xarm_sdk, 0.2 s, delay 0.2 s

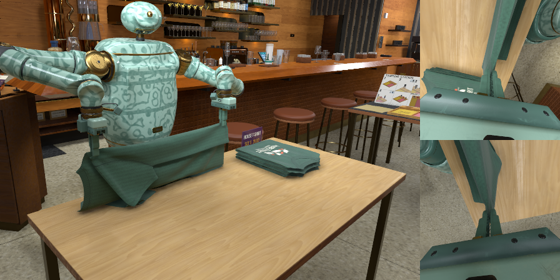R 282 -399 217, 0 -1 -100, 99 -12 0, 4. L 356 205 219, 0 0 -100, -99 12 0, 3. Base. Camera 1234 -978 597, -60 74 -30, 77 63 3
right.set_servo_cartesian([281.7, -399.4, 217.4, 179.9, 0.5, 83.1])
right.set_gripper_position(33)
left.set_servo_cartesian([355.8, 204.6, 219.4, 180.0, 0.1, -97.1])
left.set_gripper_position(26)
base.move(0.0, 0.0, 0.0)

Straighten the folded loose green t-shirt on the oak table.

right.set_servo_cartesian([255.6, -396.4, 236.4, 180.0, 0.4, 82.7])
right.set_gripper_position(19)
left.set_servo_cartesian([330.2, 208.0, 237.6, 179.7, 0.1, -97.2])
left.set_gripper_position(0)
